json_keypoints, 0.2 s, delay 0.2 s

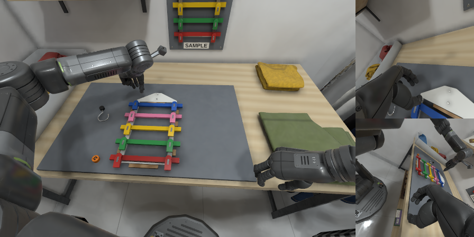R 299 -159 104, 0 0 -100, 7 100 0, 32, tips 15 23 125, 24 70 126, 6 71 126, -10 40 66, -21 39 60. L 562 361 85, 0 0 -100, -50 -86 0, 32, tips 15 -24 125, 23 -70 125, 7 -70 125, -10 -40 66, -21 -39 59. Base. Head 18 47. Camera 108 25 531, 59 21 -78, 30 -95 -2
{"right": {"points": [298.9, -159.0, 224.3, 297.1, -184.8, 104.3, 300.7, -132.8, 104.4], "thumb": [14.5, 23.3, 125.0], "index": [23.8, 70.1, 125.6], "middle": [6.1, 70.8, 125.6], "ring": [-9.8, 40.0, 65.9], "little": [-21.0, 38.8, 59.6]}, "left": {"points": [561.9, 360.7, 205.3, 548.8, 338.8, 85.2, 574.8, 383.5, 85.4], "thumb": [14.9, -23.6, 124.6], "index": [23.5, -70.3, 125.5], "middle": [6.5, -70.4, 125.1], "ring": [-10.1, -40.2, 65.7], "little": [-21.3, -39.1, 59.3]}, "base": [0.0, 0.0, 0.000], "head": [0.310, 0.813]}

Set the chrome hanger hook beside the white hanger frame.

{"right": {"points": [298.8, -158.5, 224.7, 297.2, -184.6, 104.7, 300.8, -132.3, 104.7], "thumb": [14.6, 23.0, 125.0], "index": [23.7, 69.6, 125.6], "middle": [6.1, 71.5, 125.7], "ring": [-9.9, 40.1, 65.8], "little": [-20.8, 38.7, 59.7]}, "left": {"points": [519.4, 418.5, 201.5, 494.4, 411.9, 81.5, 543.9, 425.9, 81.4], "thumb": [14.9, -23.7, 124.6], "index": [23.7, -69.8, 126.0], "middle": [5.9, -70.5, 125.6], "ring": [-10.2, -40.5, 65.0], "little": [-20.9, -39.1, 59.3]}, "base": [-0.1, 0.1, 0.000], "head": [0.308, 0.813]}
